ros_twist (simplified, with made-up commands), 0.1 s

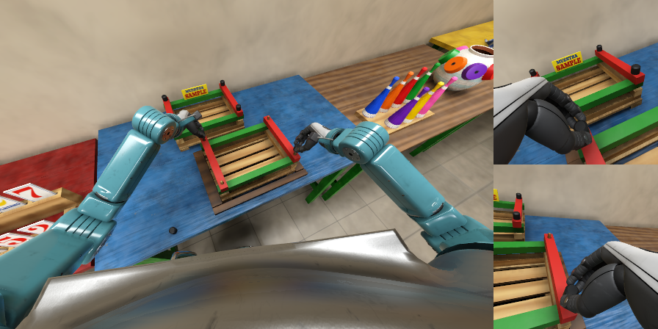R 440 -225 169, 16 41 -90, 93 -37 -1, 15, tips 15 31 124, 21 62 125, 4 61 126. L 549 104 168, 14 -42 -90, -95 -32 0, 16, tips 15 -29 125, 21 -59 126, 4 -60 125. Base. Camera 117 -9 609, 53 -7 -85, -13 -99 0

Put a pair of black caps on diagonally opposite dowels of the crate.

right_twist: {linear: {x: 0.000, y: -0.003, z: -0.004}, angular: {x: 0.00, y: 0.00, z: 0.00}}
right_gripper: {position: 0.000}
right_thumb: {thumb_x: 0.000, thumb_y: 0.000, thumb_z: 0.000}
right_index: {index_x: 0.000, index_y: 0.000, index_z: 0.000}
right_middle: {middle_x: 0.000, middle_y: 0.000, middle_z: 0.000}
left_twist: {linear: {x: 0.000, y: 0.000, z: 0.000}, angular: {x: 0.00, y: 0.00, z: 0.00}}
left_gripper: {position: 0.001}
left_thumb: {thumb_x: 0.000, thumb_y: 0.000, thumb_z: 0.000}
left_index: {index_x: 0.000, index_y: 0.000, index_z: 0.000}
left_middle: {middle_x: 0.000, middle_y: 0.000, middle_z: 0.000}
cmd_vel: {linear: {x: 0.000, y: 0.000}, angular: {z: 0.00}}
